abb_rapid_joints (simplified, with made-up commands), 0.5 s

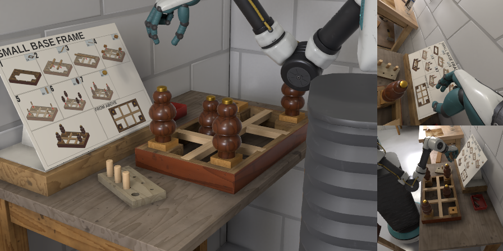R joints 28 25 121 35 -96 -10, 520 -288 305, 23 -8 -97, 89 43 18, 31, tips 15 24 124, 24 70 126, 6 70 125, -10 40 66, -22 39 59. Torso joints 404. Base. Camera 131 1024 566, 23 -91 -34, -97 -24 -1
MoveAbsJ [28.2,25.1,120.6,34.5,-96.0,-9.8], v10, fine, tool0;
g_MoveTo 31.3;
Set_thumb [14.9,23.7,124.2];
Set_index [23.9,69.9,125.5];
Set_middle [6.0,70.2,125.3];
Set_ring [-10.0,40.4,65.9];
Set_little [-21.7,38.9,59.4];
Set_torso [404.4];
Set_base [0.0,0.0,0.0];

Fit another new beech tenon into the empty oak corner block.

MoveAbsJ [37.1,1.5,109.6,24.7,-108.2,-25.3], v300, fine, tool0;
g_MoveTo 31.7;
Set_thumb [14.6,23.4,124.2];
Set_index [23.2,70.3,124.8];
Set_middle [6.0,70.2,125.2];
Set_ring [-10.0,40.4,66.1];
Set_little [-21.5,38.9,59.4];
Set_base [-0.1,0.2,0.0];
